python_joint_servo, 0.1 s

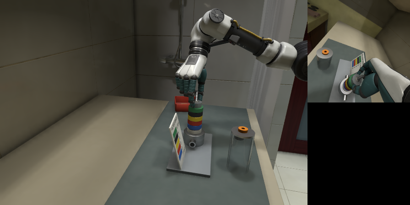R joints 45 21 70 51 -99 -47, 577 -293 164, -9 7 -99, 61 79 0, 19, tips 15 23 125, 15 71 125, 6 44 74, -10 40 66, -22 39 60. Torso joints 448. Base. Camera 718 346 410, -2 -93 -37, -100 2 -1
arm.servo_j([0.790, 0.359, 1.218, 0.893, -1.721, -0.825])
arm.gripper.move(0.019)
arm.move_thumb(0.015, 0.023, 0.125)
arm.move_index(0.015, 0.071, 0.125)
arm.move_middle(0.006, 0.044, 0.074)
arm.move_ring(-0.010, 0.040, 0.066)
arm.move_little(-0.022, 0.039, 0.060)
torso.move(0.448)
base.move(0.000, 0.000, 0.000)

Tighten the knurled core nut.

arm.gripper.move(0.001)
arm.move_thumb(0.016, 0.038, 0.121)
arm.move_index(0.017, 0.056, 0.122)
arm.move_middle(0.006, 0.044, 0.071)
arm.move_ring(-0.010, 0.040, 0.063)
arm.move_little(-0.021, 0.040, 0.058)
